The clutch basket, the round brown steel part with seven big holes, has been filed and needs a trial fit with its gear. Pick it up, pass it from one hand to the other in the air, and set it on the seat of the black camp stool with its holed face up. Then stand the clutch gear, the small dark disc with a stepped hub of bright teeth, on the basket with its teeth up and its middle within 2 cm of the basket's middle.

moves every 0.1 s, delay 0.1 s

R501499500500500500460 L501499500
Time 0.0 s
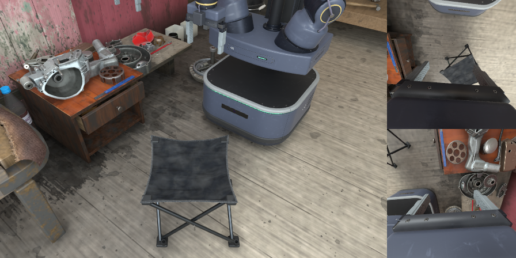C542 R438600535500600500420500561110e498510573 L512606463500600500580500439110e580513480

R500501499500502500460
R498505499500504500460
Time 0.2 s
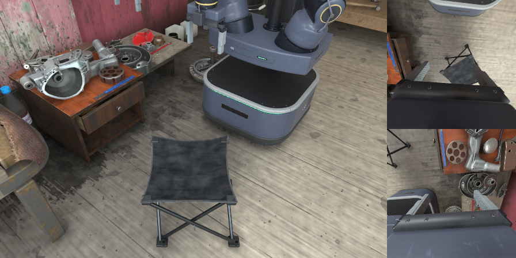C542 R437600535500600500421500561110e498510573 L512606463500600500580500439110e580513480

R494511497500509500500
R491518496500514500500
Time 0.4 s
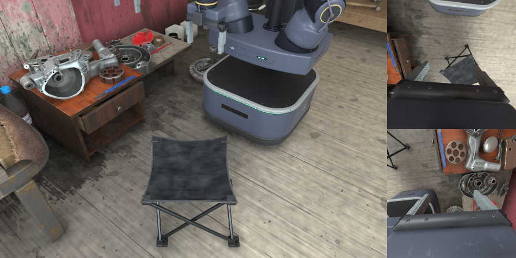C542 R436603535500600500425500566097e497510571 L512606463500600500580500439110e580513480

R489523495500517501460
R488525494500519501472
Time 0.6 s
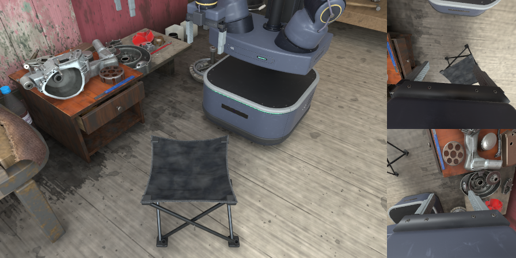C542 R434608534500600500433500574068e493512569 L512606463500600500580500439110e580513480

R487525494500519500500
R487526494500519500500
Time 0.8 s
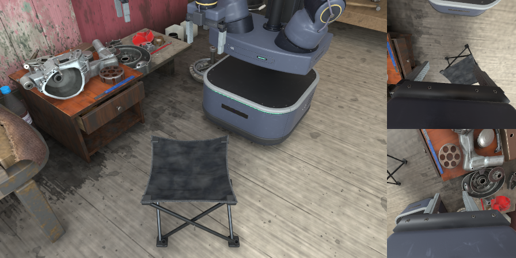C542 R431613532501600500444500583055e489515565 L512606463500600500580500439110e580513480

R487526494500520501500
R487525494500519501500
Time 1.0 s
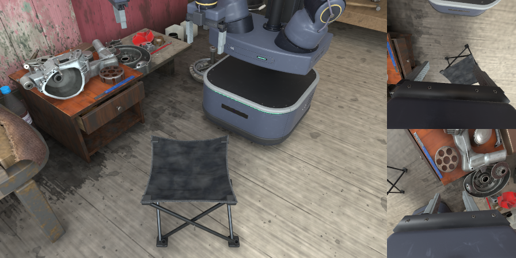C542 R428619531500600500457500590055e485517562 L512606463500600500580500439110e580513480

R487525494499520500500
R487526494499520500500
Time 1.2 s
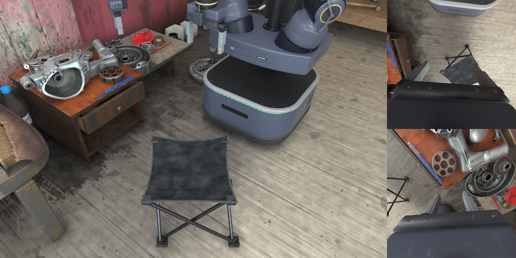C542 R425625529501600500470500596055e482520559 L512606463500600500580500439110e580513480

R487526494500520501500
R487526493500519501500
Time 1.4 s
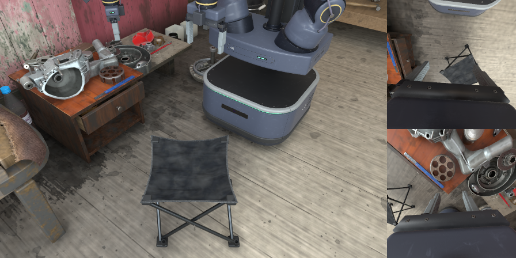C542 R422630528500600500485500599055e478524555 L512606463500600500580500439110e580513480

R488525494500519500500
R488526495500519500500
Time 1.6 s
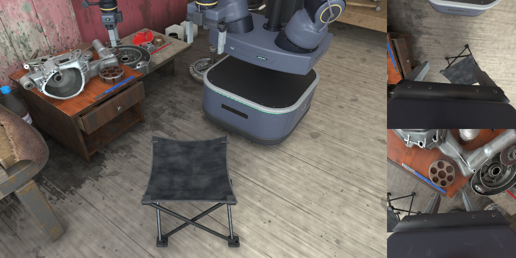C542 R420636527501600500499500600055e475528552 L512606463500600500580500439110e580513480

R491527496500519501500
R494527497500520501500
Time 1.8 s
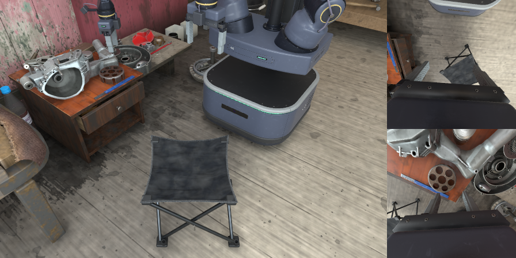C542 R417642526500600500513500599055e472532549 L512606463500600500580500439110e580513480

R498527498500519500500
R499528499500518500500
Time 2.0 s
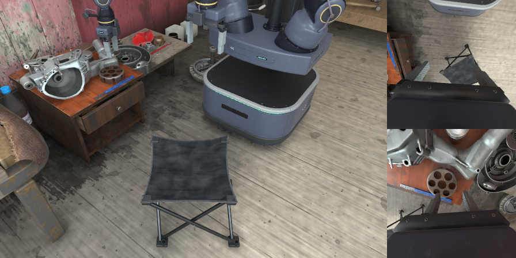C542 R417648525501600500527500596055e470536546 L512606463500600500580500439110e580513480

R500522500500514501500
R501514500500510501500
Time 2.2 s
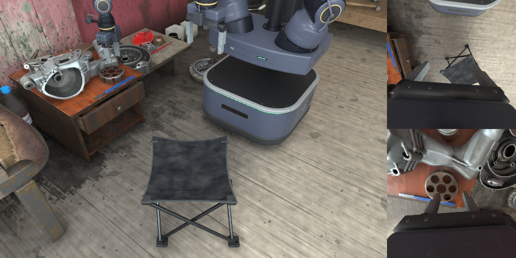C542 R416653525500600500538500593055e468539544 L512606463500600500580500439110e580513480

R501506500500506501500
R501503500
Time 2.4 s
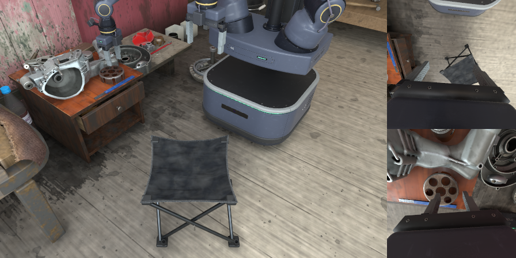C542 R416655525500600500542500591055e468540543 L512606463500600500580500439110e580513480

hold
hold
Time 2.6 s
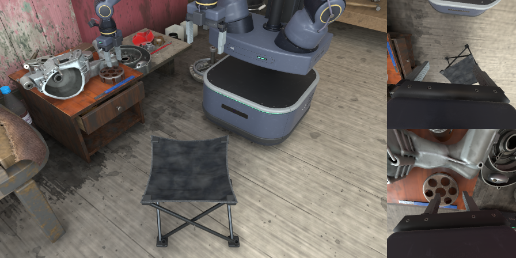C542 R417656525500600500543500590055e468540543 L512606463500600500580500439110e580513480

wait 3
R500497500
hold
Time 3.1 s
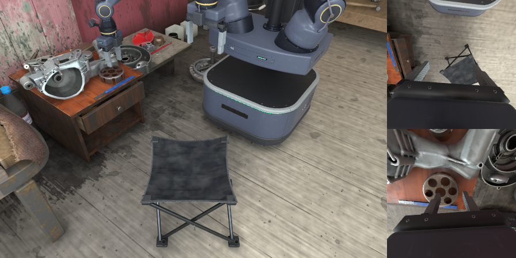C542 R416655525500600500543500590055e468540543 L512606463500600500580500439110e580513480

hold
R501499500
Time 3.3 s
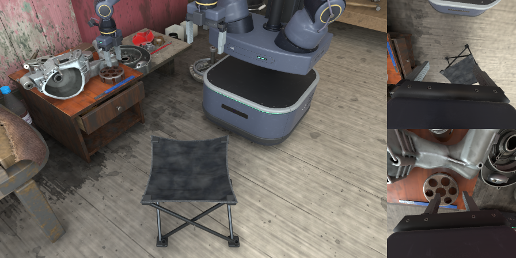C542 R416655525500600500543500590055e468540543 L512606463500600500580500439110e580513480

hold
R501500500
R501504501
R501509501
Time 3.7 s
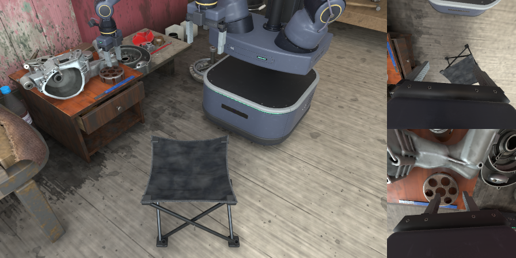C542 R417656525500600500543500590055e468540543 L512606463500600500580500439110e580513480

R501514501
R501517501
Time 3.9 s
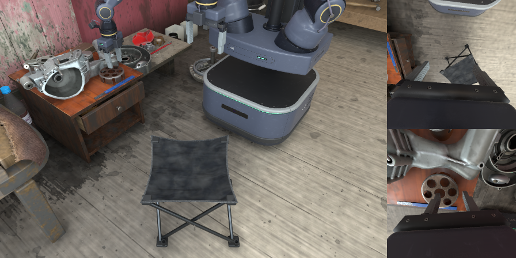C542 R417659526500600500543500590055e467542543 L512606463500600500580500439110e580513480

R501517501
R500514500
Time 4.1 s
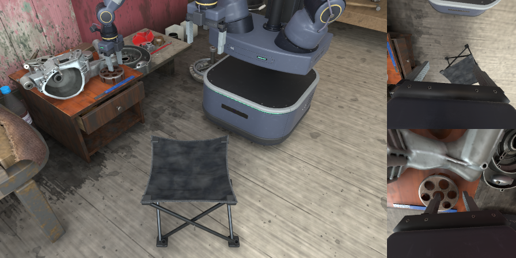C542 R417663526500600500543500590055e465545542 L512606463500600500580500439110e580513480

R500510500
R500506500
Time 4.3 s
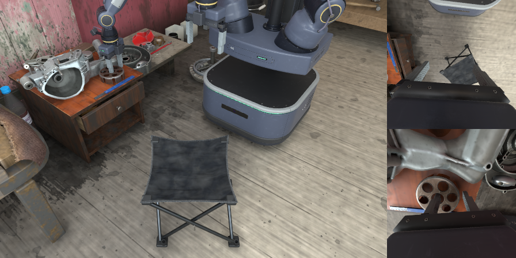C542 R417665526500600500543500590055e464547542 L512606463500600500580500439110e580513480

R501502500
hold
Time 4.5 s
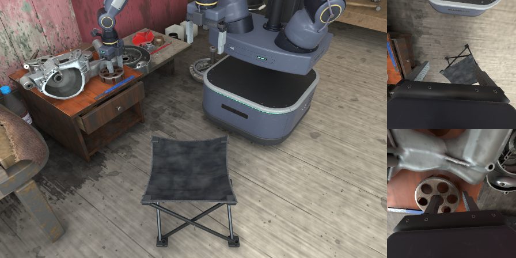C542 R417666526500600500543500590055e464547542 L512606463500600500580500439110e580513480

hold
R500499500500500500460
R500499500500500500460
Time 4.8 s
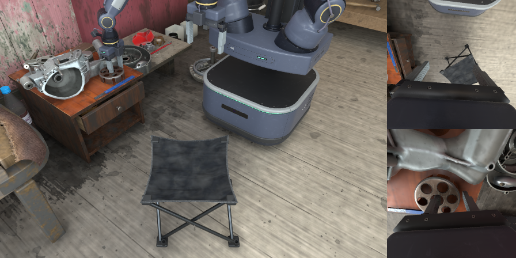C542 R417666526500600500543500590055e464547542 L512606463500600500580500439110e580513480

R501499500500500500460
hold
hold
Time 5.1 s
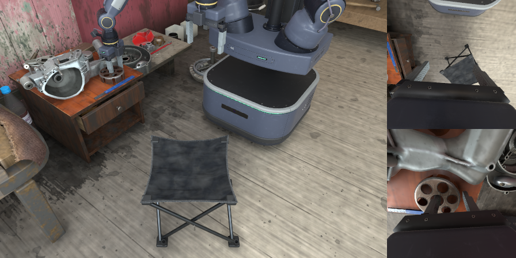C542 R417666526500600500543500590049e464547542 L512606463500600500580500439110e580513480

R500498501500500500460
R500499501499500500490
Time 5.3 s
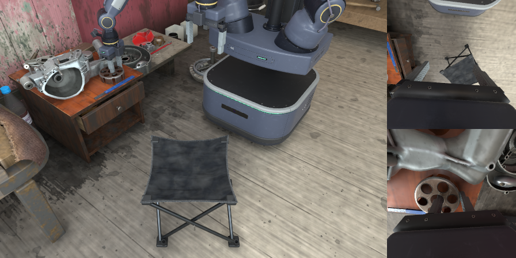C542 R417666526500600500543500590041e464547542 L512606463500600500580500439110e580513480

R500499500499500500490
R500499500500500500490
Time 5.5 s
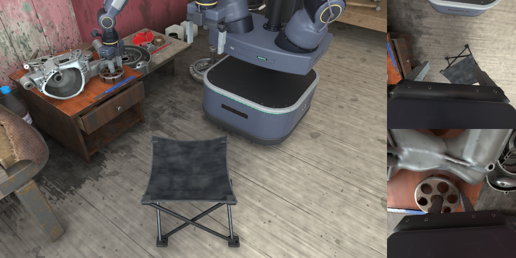C542 R417666526500600500543500590041e464547542 L512606463500600500580500439110e580513480

hold
hold
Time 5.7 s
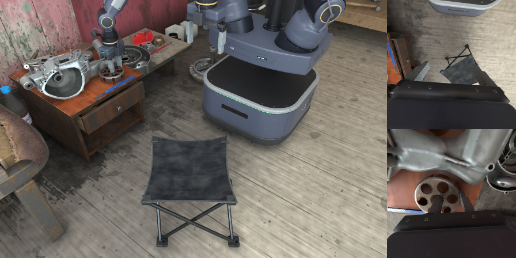C542 R417666526500600500543500590041e464547542 L512606463500600500580500439110e580513480

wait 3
R501494500 L499501500501498501500
R501489499 L497503500503495501500
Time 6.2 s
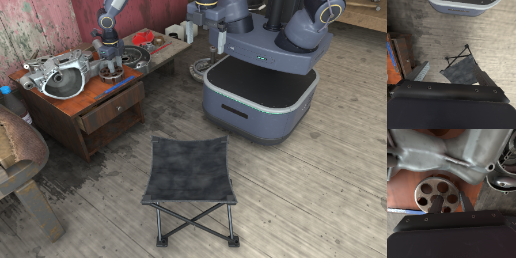C542 R417666526500600500543500591041e464547542 L512606463500600500580500440110e580513480

R501481497499498501500 L494506499506491502500
R503476495500495500500 L492508498508488503500
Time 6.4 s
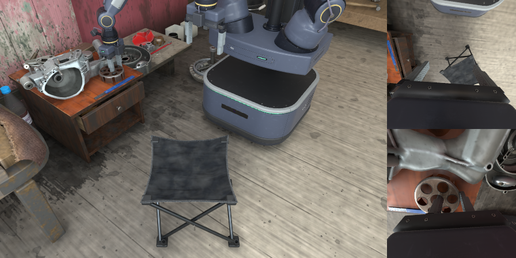C542 R417664526500600500542500591041e465545542 L511607463499600503582502443110e579514479

R505471493500491500500 L490510498509485504500
R506471490500488500500 L489511498510484504500
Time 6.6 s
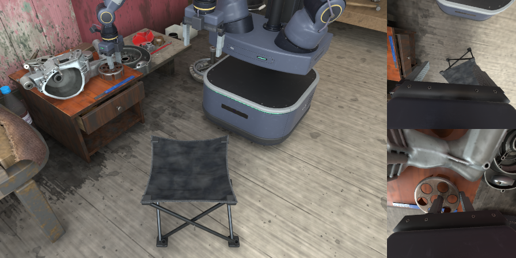C542 R417659524500600500538500593041e468541543 L508609463496600509587507452110e577515476

R508475486499487500500 L488510498510484504500
R510480483500487500500 L488510497510485504500
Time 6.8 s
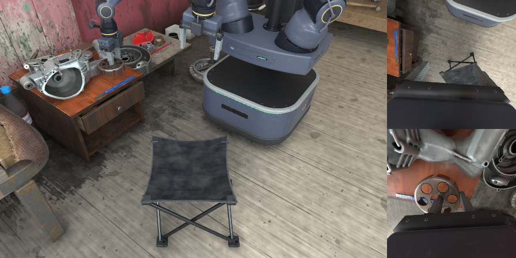C542 R419653522500600500529500596041e470537543 L506612462492598516592513464110e576517474

R512486480500487500500 L488510498510485505500
R513492477500486500500 L488511498511484504500
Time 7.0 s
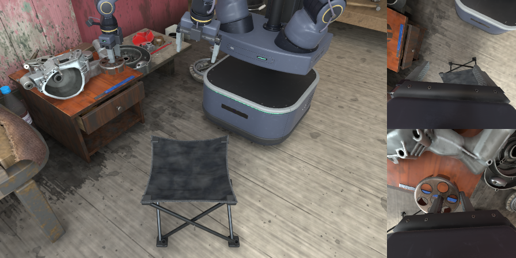C542 R421650518500600500520500598041e472535542 L503614462487597521595518475110e575519471

R514496475499486500500 L488510498510484504500
R514498474499487500500 L488509497510484504500
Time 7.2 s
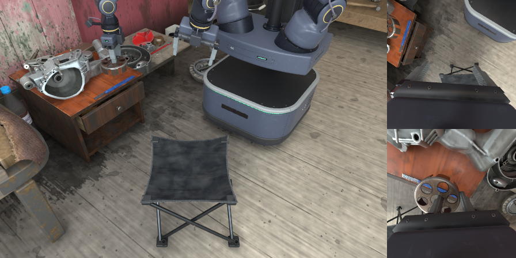C542 R424649513500600500510500600041e473535540 L500616461482595527597522488110e574521468

R515498473500487500500 L488509497510484504500
R515498473500487500500 L488509496510485505500
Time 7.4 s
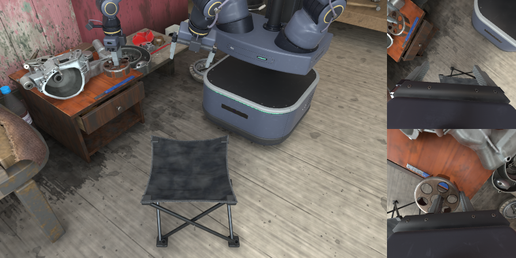C542 R426649508500600500500500600041e474535538 L498619461476592531597525501110e574523465

R515498473499486501500 L488510497510484505500
R514497475499487501500 L488510497510484504500
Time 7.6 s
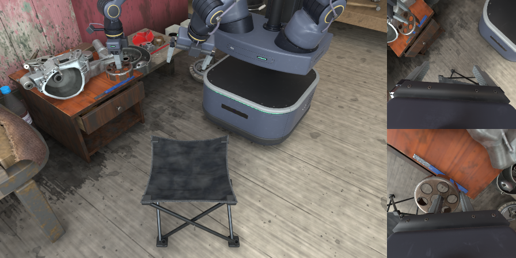C542 R430648502500600500490500599041e475535536 L495621460469588535595528514110e574525462

R515497474500487500500 L488509497510484504500
R515498473500486500500 L488510496510484504500
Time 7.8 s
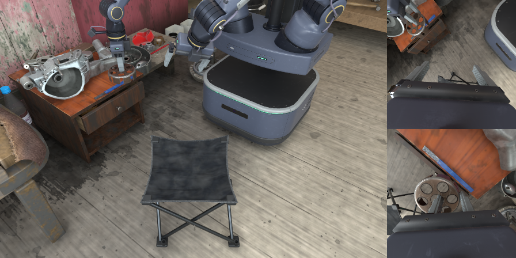C542 R433648497500600500480500598041e476535533 L492623459462585537592528527110e574528459

R514498474500486500500 L488509496510485504500
R514497475499487500500 L488509496510485504500
